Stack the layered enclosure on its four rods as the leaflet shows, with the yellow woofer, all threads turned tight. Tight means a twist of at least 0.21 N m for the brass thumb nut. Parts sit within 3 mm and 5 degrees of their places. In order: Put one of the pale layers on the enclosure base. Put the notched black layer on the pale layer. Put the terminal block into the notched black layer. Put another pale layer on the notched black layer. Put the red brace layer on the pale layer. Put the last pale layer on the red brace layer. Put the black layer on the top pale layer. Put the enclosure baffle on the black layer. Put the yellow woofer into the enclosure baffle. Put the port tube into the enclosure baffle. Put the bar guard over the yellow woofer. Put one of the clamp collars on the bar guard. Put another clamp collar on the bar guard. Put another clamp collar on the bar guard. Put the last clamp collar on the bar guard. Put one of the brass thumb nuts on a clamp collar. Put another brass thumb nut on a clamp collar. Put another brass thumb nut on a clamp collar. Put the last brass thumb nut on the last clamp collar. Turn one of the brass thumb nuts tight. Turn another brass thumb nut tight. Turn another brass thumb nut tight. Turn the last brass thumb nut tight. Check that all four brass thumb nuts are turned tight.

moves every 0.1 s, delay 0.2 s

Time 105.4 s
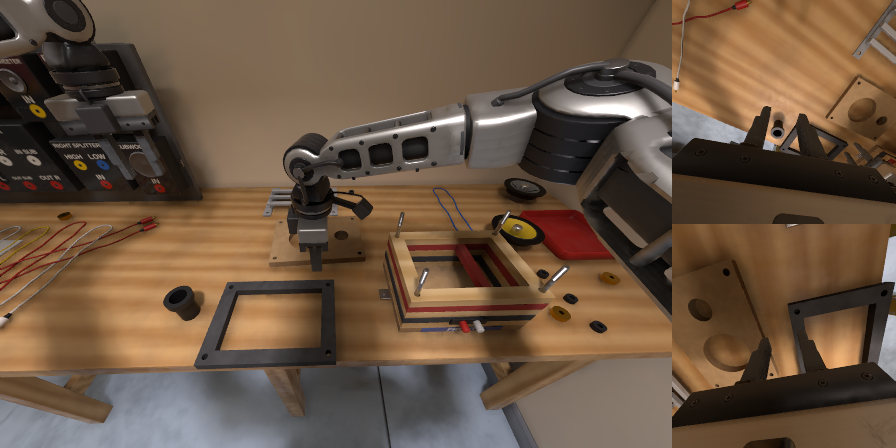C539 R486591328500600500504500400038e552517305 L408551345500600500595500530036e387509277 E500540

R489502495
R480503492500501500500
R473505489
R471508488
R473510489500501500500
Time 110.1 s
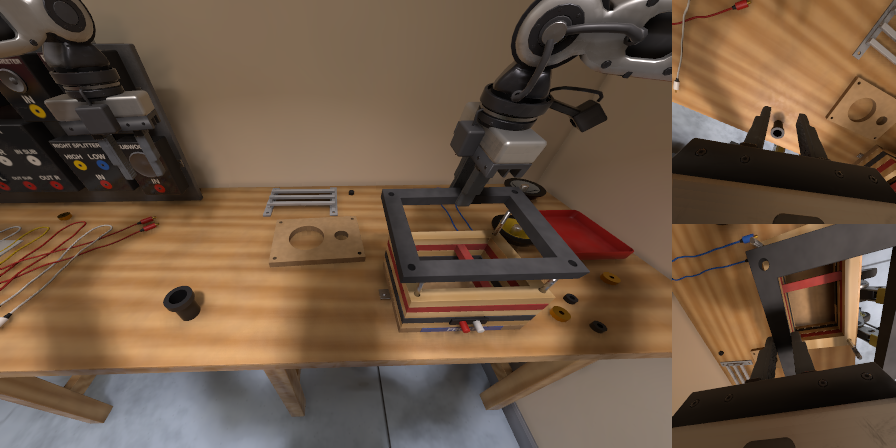C539 R548554330500599517503517401022e604506277 L408551345500600500595500530036e387509277 E500540

hold
R503502502499500500500
R507505505
R513510509
R517514512498500501500
R516515511
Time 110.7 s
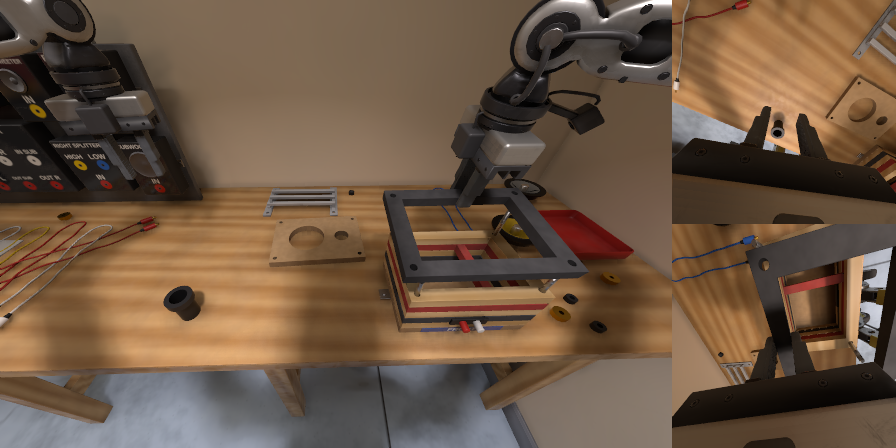C539 R550556332500599516503516401022e605508277 L408551345500600500595500530036e387509277 E500540

R512514508
R507513505
R503512502
R501509501
R500507500
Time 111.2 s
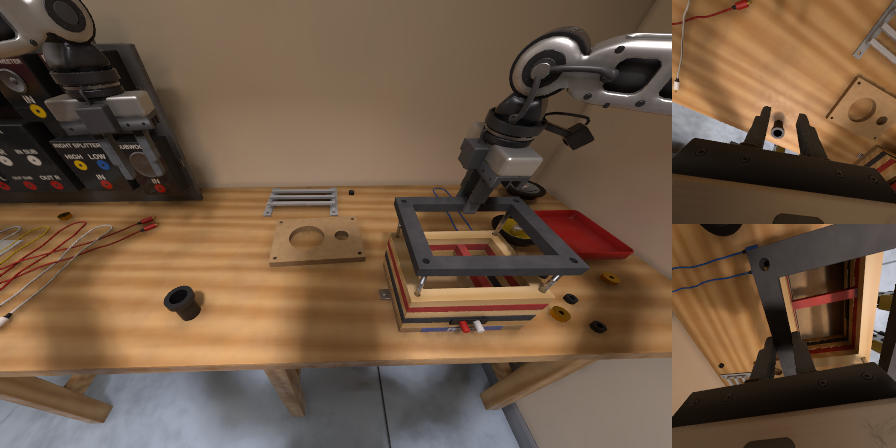C539 R556563336499599513502513401023e607512278 L408551345500600500595500530036e387509277 E500540

hold
hold
R500502501
R500498501
R500499502
R499500503
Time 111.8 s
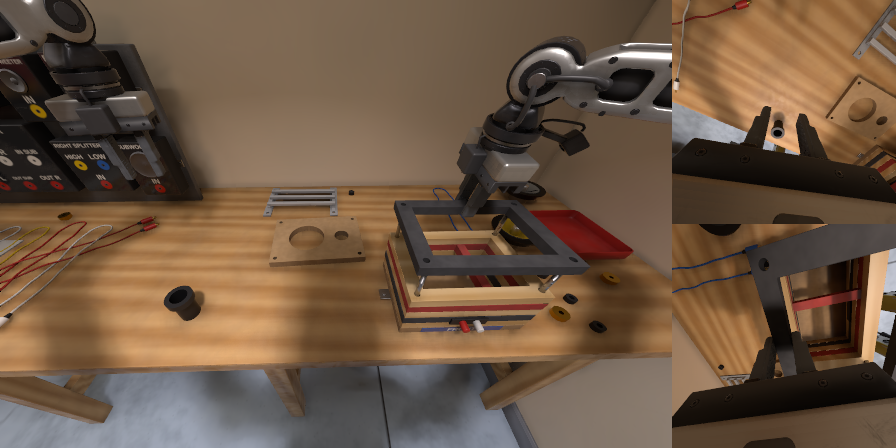C539 R556564336499599513502513401023e607512278 L408551345500600500595500530036e387509277 E500540

R498501501
R498501499
R499501498
R501501497
R503501498
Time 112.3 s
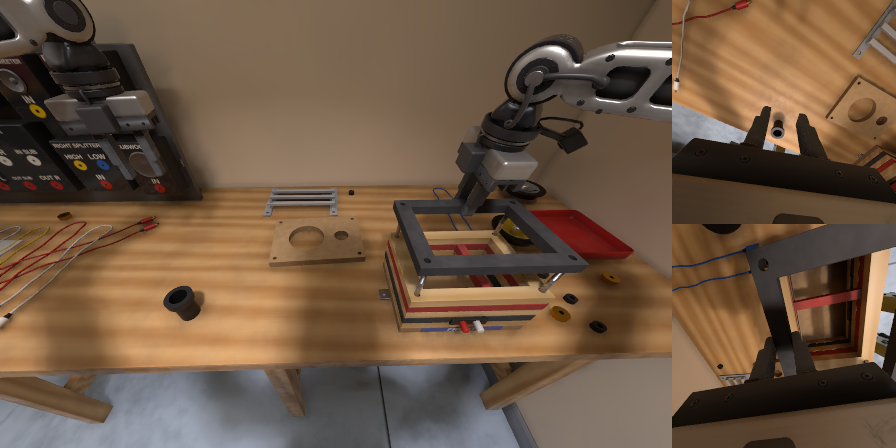C539 R555564336499599513503513401023e606512278 L408551345500600500595500530036e387509277 E500540

R503500500
R502500503
R501501504
R499502502
R498502501
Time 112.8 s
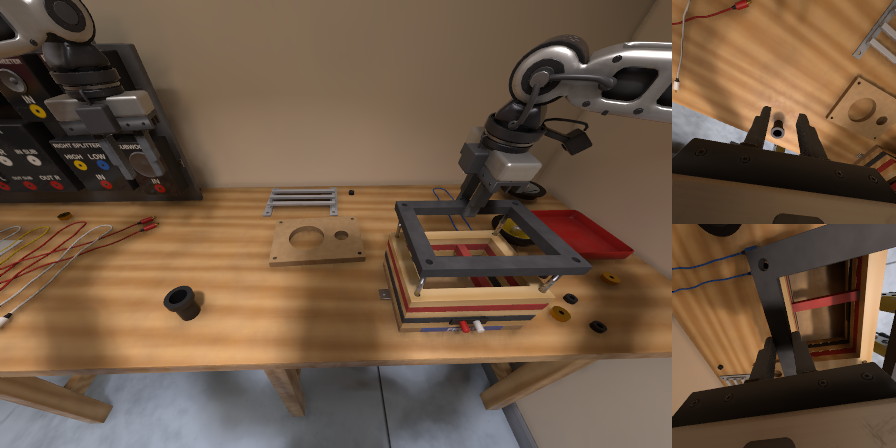C539 R557564336499599513502513401023e607512277 L408551345500600500595500530036e387509277 E500540

R498503501
R498504501e500498499
hold
hold
hold
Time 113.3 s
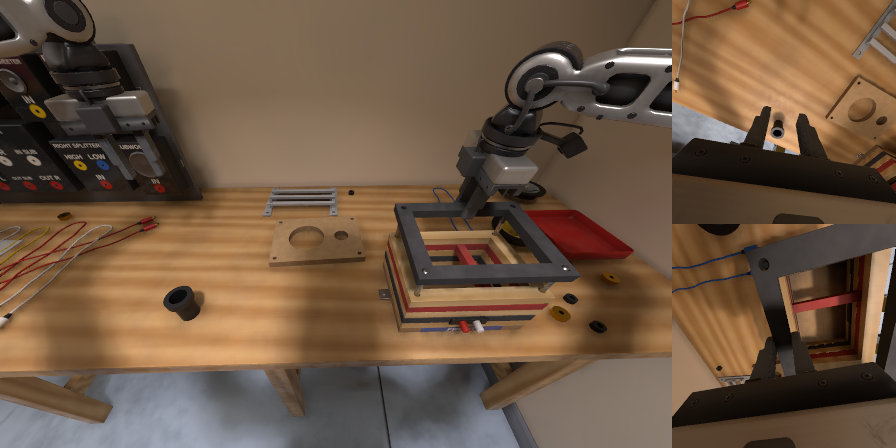C539 R556566336499599513503513401022e607512277 L408551345500600500595500530036e386509277 E500540

R499502501
R499506501
R499512501
R499516501
R499516501
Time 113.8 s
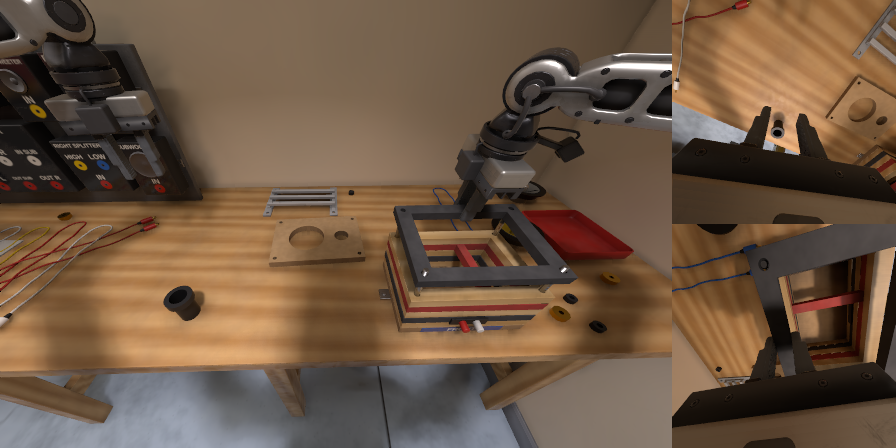C539 R556568336500599514503514401022e607513278 L408551345500600500595500530036e387509277 E500540

R500513500
R500508500
hold
hold
R500507500
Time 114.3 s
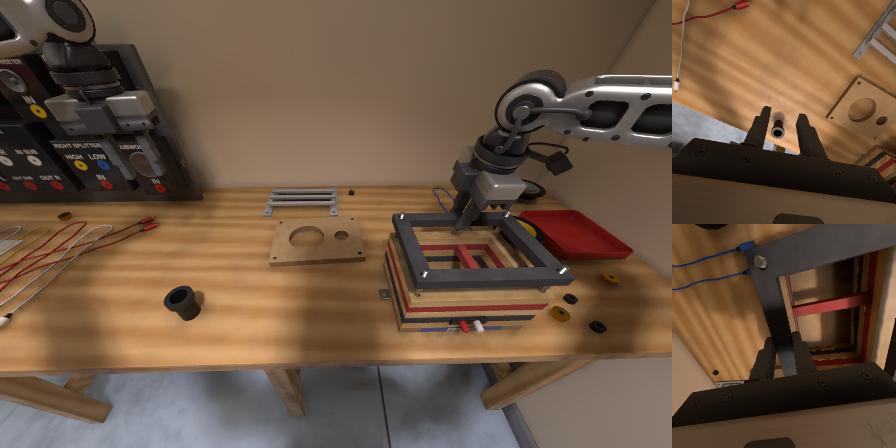C539 R556572337499599514503514401023e607515278 L408551345500600500595500530036e387509277 E500540

R500509500
R500514500
R500519499
R500522499
R500522499
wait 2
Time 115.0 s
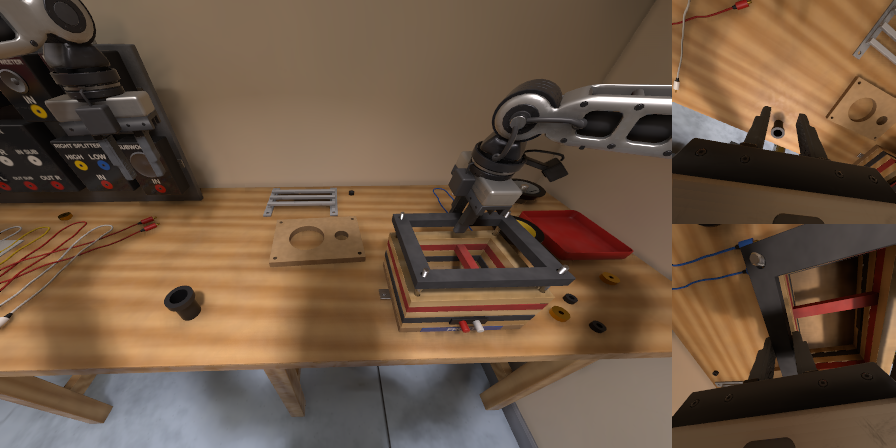C539 R556575337499599515503515401024e608516278 L408551345500600500595500530036e387509277 E500540

R501509498
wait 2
R501508498
R501507498
R501505499500500500500
R501503499501500500500
R501500499
R501497500
R501496501502500500500
R501496501
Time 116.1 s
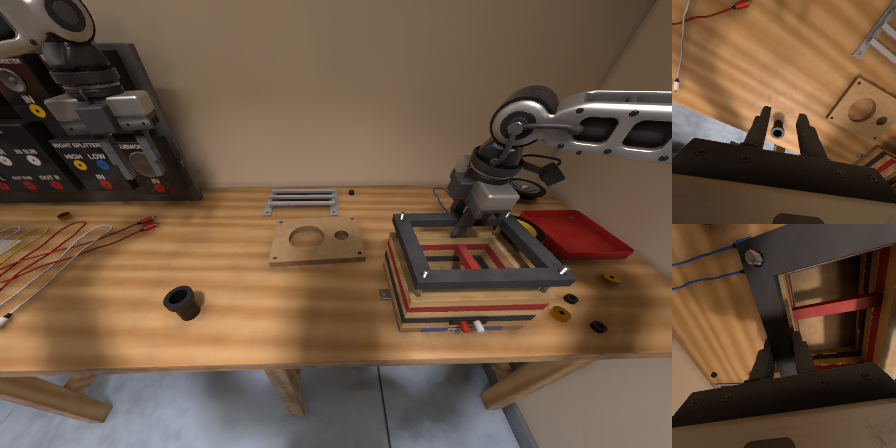C539 R556576337499599515503515401023e608516278 L408551345500600500595500530036e387509277 E500540

R501498501
R501501501
R501506501
R501512501
R501518501
R501524500
R501523500e501503500
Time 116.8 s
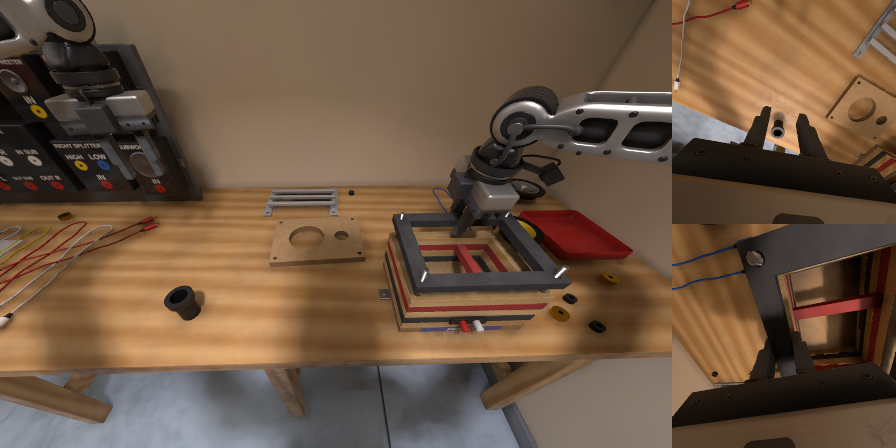C539 R556577338499599516503516401023e608517279 L408551345500600500595500530036e387509278 E500540

R501520499e500503501
hold
hold
hold
R501513499
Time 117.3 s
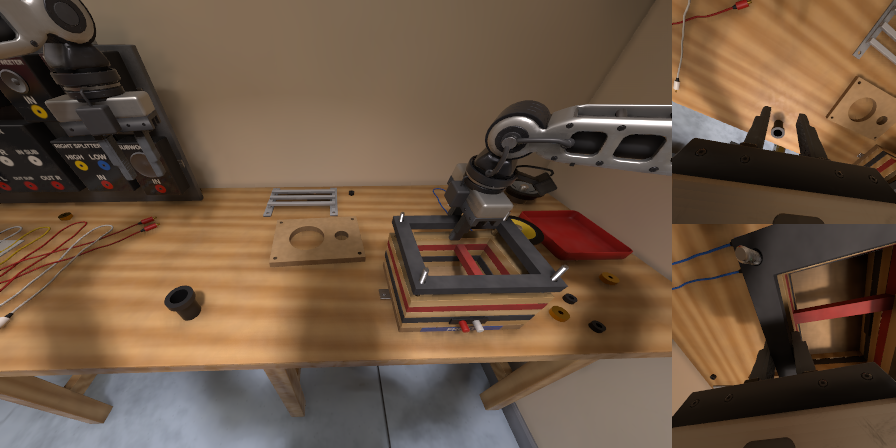C539 R556580338499599516502516401023e608517279 L408551345500600500595500530036e387509278 E500540

R501511499499500500500
R501509499498500500500
R501506499
R500504499497500500500
R500501499497500499500
R500499499497500499500
R500497500
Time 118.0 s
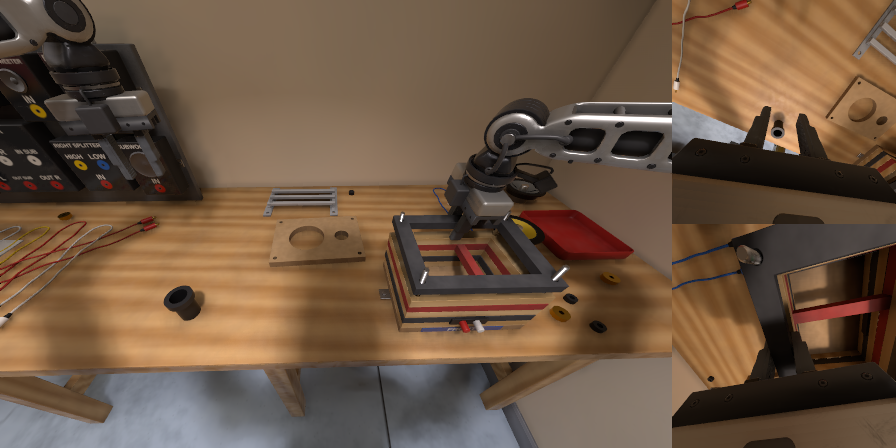C539 R556580337500599513503513401022e607517279 L408551345500600500595500530036e387509277 E500540

R500496500500500500500
R500498501
R500500501
R500504501
R500508501
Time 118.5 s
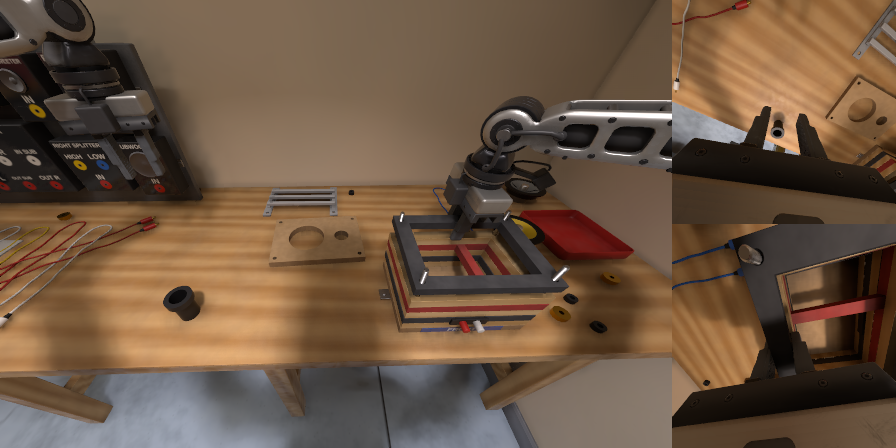C539 R556580337500600510503510401022e606517280 L408551345500600500595500530036e387509277 E500540

R500513501
R500517500
R501520500
R501521500
R501522500
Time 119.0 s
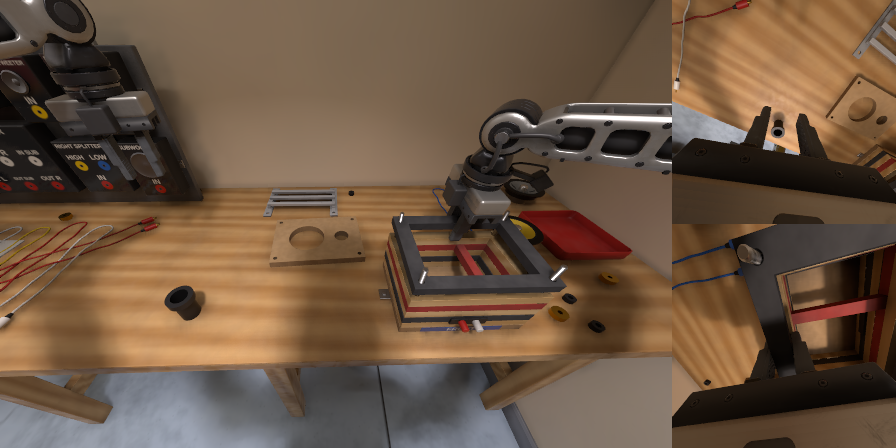C539 R556580338500599511503511401022e606518281 L408551345500600500595500530036e387509278 E500540

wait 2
R500521500
R500520500
R500517500499500500500
R501515500
R501512500498500500500
R501509500497500499500
R501507500
R501504500498500499500
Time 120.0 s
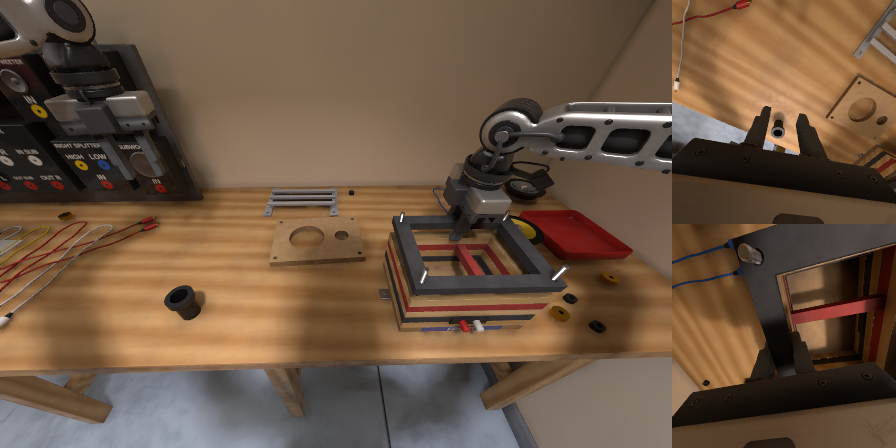C539 R556580337500600509503509400022e606518281 L408551345500600500595500530036e387509278 E500540

R501501500497500499500
R501498500
R501497500498500499500
R501496500498500499500
R501497500
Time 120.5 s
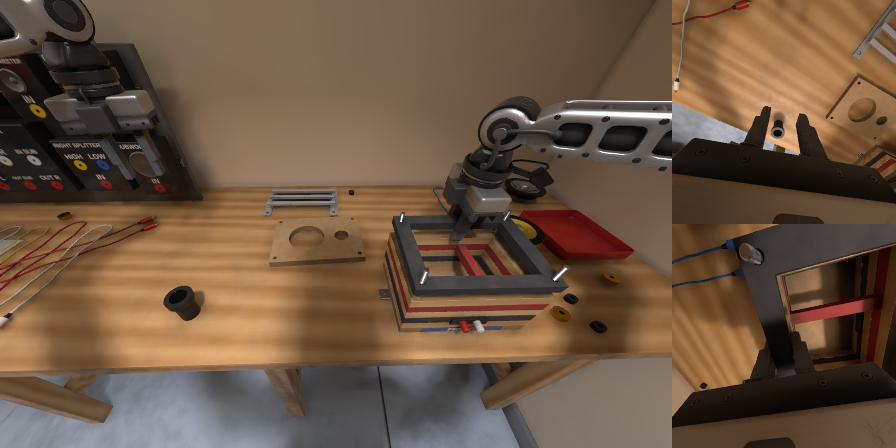C539 R556580337501600507503507400022e605517281 L408551345500600500595500530036e387509277 E500540

R501499500
R501503500
R501508500
R501512500
R501517500
R501519500
